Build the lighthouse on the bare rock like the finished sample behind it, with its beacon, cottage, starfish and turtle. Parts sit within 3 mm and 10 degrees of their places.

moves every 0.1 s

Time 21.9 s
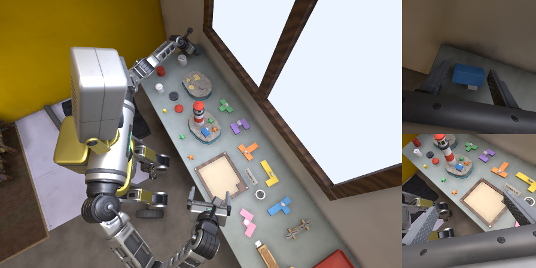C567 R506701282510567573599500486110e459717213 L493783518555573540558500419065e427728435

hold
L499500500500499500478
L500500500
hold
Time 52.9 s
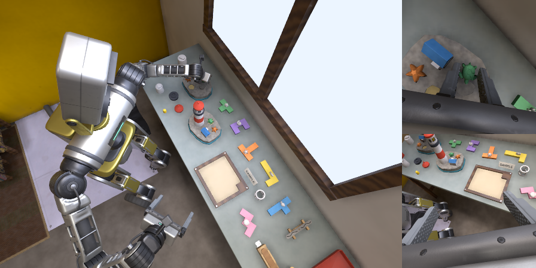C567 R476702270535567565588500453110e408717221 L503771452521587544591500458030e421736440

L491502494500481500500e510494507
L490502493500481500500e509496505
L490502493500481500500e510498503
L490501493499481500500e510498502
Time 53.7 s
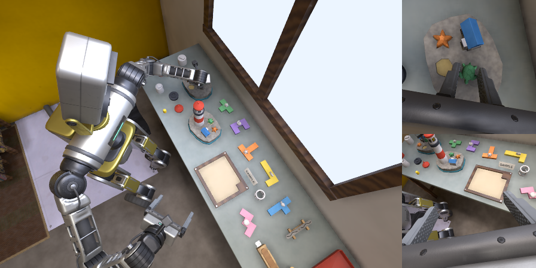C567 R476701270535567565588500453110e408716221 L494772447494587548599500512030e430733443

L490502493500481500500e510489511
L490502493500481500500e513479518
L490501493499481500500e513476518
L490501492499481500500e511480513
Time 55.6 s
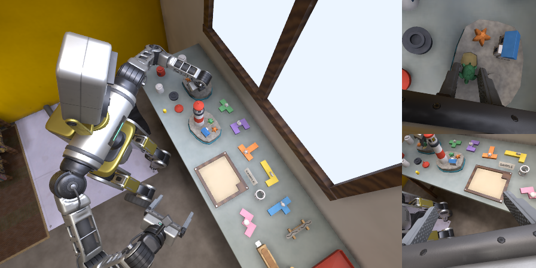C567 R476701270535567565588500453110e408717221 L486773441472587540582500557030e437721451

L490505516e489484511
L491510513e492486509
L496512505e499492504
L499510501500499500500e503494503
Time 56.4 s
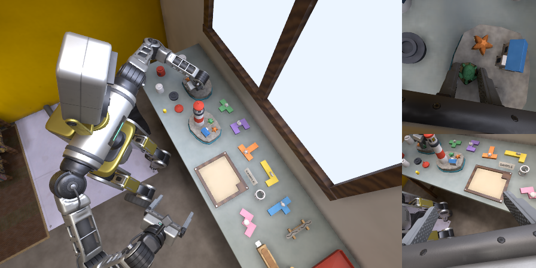C567 R476701270535567565588500453110e408717221 L483779446472587540581500558030e436715455

L500501500
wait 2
L500501500500500500514
hold
L500500500
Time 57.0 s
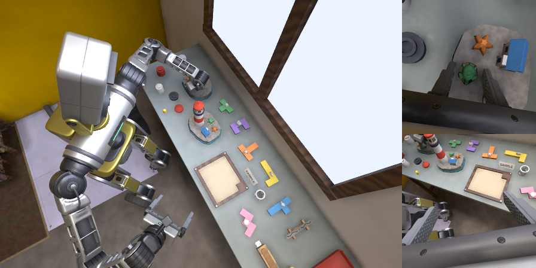C567 R476701270535567565588500453110e408717221 L483780446472587540581500558044e436715455

hold
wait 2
L504489494
L508477492500499500529e511491503
L503470507502497502500e508478509
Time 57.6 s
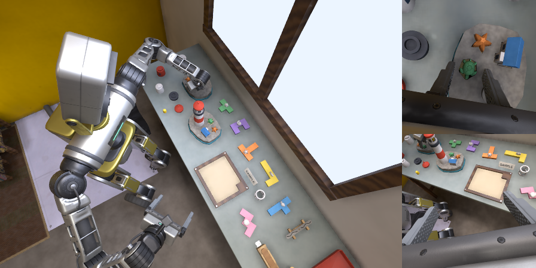C567 R476701270535567565588500453110e408717221 L485775444472588539581500558062e438713456

L494470526504494503500e498475511
L488480540504493504500e487484508
L486491547504492504500
L485497550505492504500
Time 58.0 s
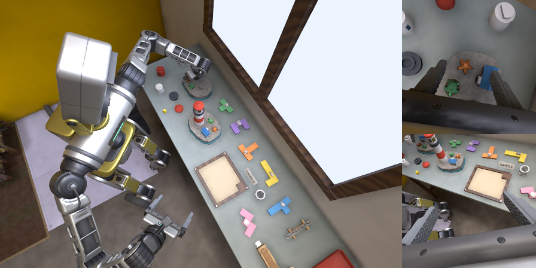C567 R476701270535567565588500453110e409717221 L481766459464584541575500566073e434706459

L485499550505493504500
L485499549505493505500
L485500549505492505500
L485505548505492505500
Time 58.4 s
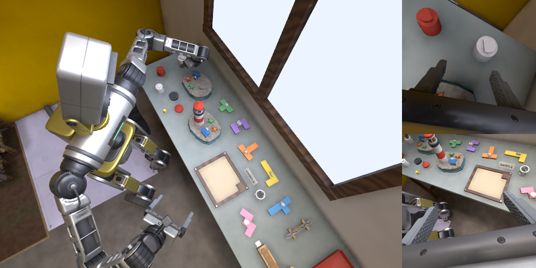C567 R476701270535567565588500453110e409717221 L475766480454578541567500574073e430705460

L486511545504493504500
L490514535503495503500
L494514523503496503500
L497509512
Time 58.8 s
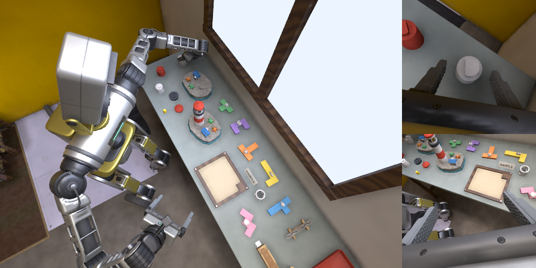C567 R476701270535567565588500453110e409717221 L470771495445574540560500580073e434705460

hold
hold
hold
L495508503500497500500
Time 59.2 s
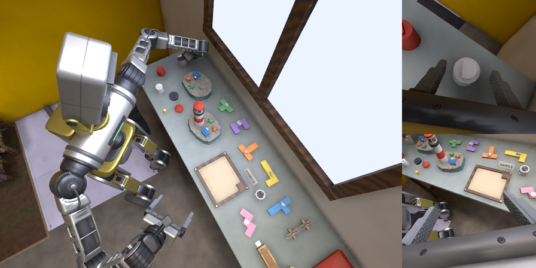C567 R476701270535567565588500453110e409717221 L470772496445573541560500580073e435705459

L490517506500495500500
L492523505500496500500
L497524502
L500521501
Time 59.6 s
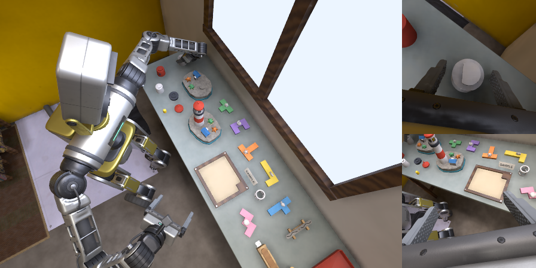C567 R476701270535567565588500453110e409717221 L467780498443573538555500583073e437708458

L500515500
L500508500
hold
hold
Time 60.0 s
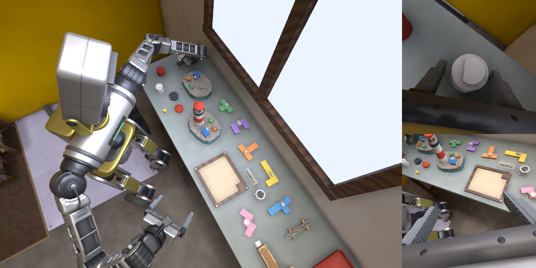C567 R476701270535567565588500453110e409717221 L467784498443573538555500583073e438710457

L500500500500500500477
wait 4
L500500500500500500494
hold
hold
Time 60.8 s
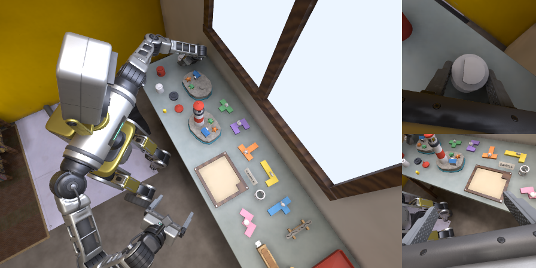C567 R476701270535567565588500453110e409717221 L467784498443573538555500583055e438710457

L500485500
L501471500500502500500
L503468499500508500500
L503475498500515500500
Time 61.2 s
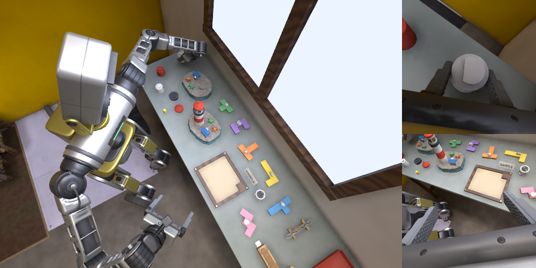C567 R476701270535567565588500453110e409717221 L468775498445573541560500580055e434705459

L504484497500518500500
L505490497500519500500e482498501
L506494497500519500500e481504498
L506495498500519500500e481506497
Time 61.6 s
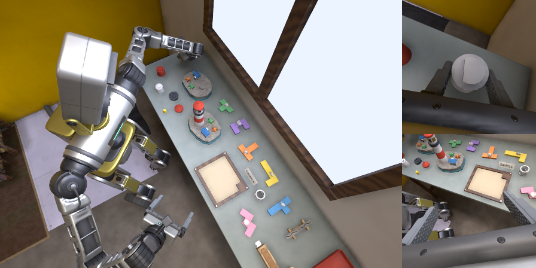C567 R476701270535567565588500453110e409717221 L470770497459573554579500561055e426703460

L506495497500519500500e480507496
L506494496500519500500e479508495
L506494496501519500500e479506495
L506495497501519500500e479507494
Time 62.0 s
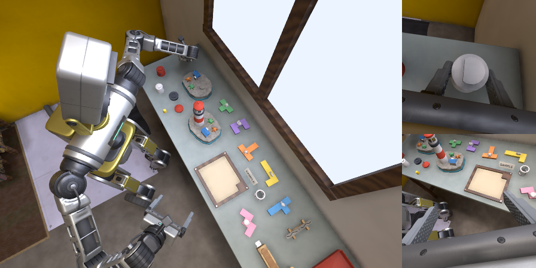C567 R476701270535567565588500453110e408717221 L472768495476573564593500536055e417706458

L506495496500519500500e478511491
L506494496500519500500e478513489
L506494495500519500500e479508490
L506495495500519500500e479508489
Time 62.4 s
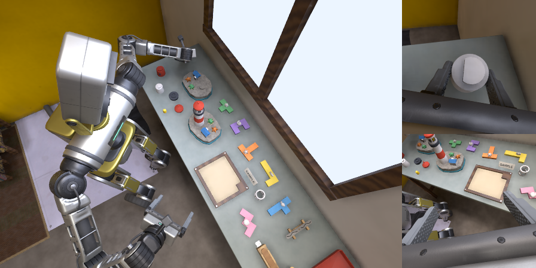C567 R476701270535567565588500453110e408717221 L475766493494573568600500509055e407710454

L507495495500519500500e479512487
L507495495500519500500e479515484
L507496494500519500500e480514483
L506496493500519500500e481513483
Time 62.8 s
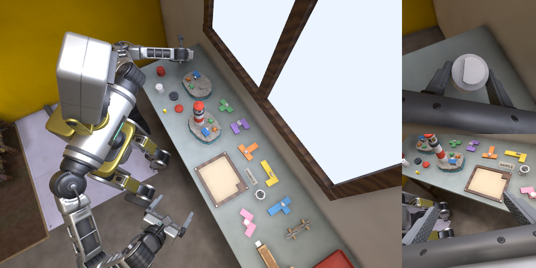C567 R476701270535567565588500453110e408716221 L478764491513573567598500480055e399715448

L507497493500519500500e483513483
L507497493500520500500e485512483
L507497492500520500500e486511483
L506498492500519500500e488511483
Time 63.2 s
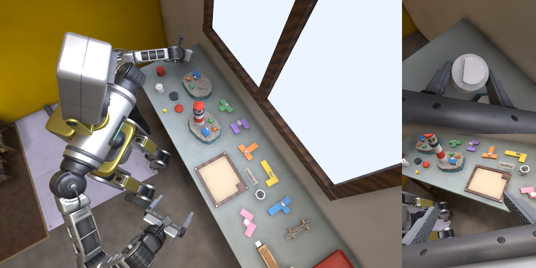C567 R476701270535567565588500453110e408717221 L481762488532574560588500453055e392721441

L506499492500519500500e490510484
L507500491500519500500e492508487
L507500491500519500500e493507488
L506500491501519500500e494506490
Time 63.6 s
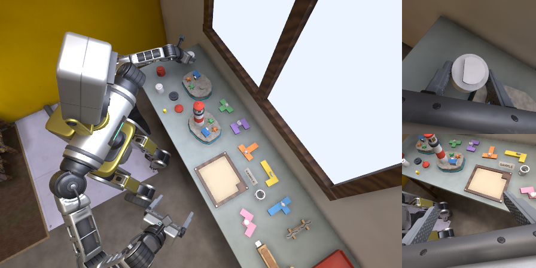C567 R476701270535567565588500453110e408717221 L483762484547574549572500431055e389724435

L506500491501519500500e496505491
L506500491500519500500e498505493
L506499490500520500500e500505494
L505500490500520500500e501506495
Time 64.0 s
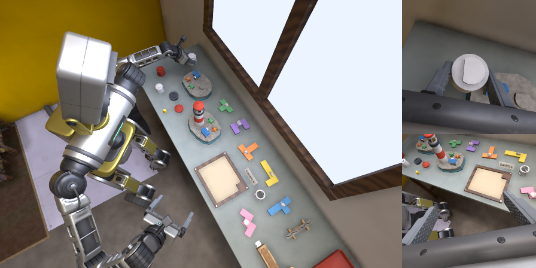C567 R476701270535567565588500453110e408717221 L486762480559573534550500413055e388727432

L505500490500519500500e503507496
L506500490500519500500e503502501
L505500490500519500500e503499505
L505499490500520500500e505502504
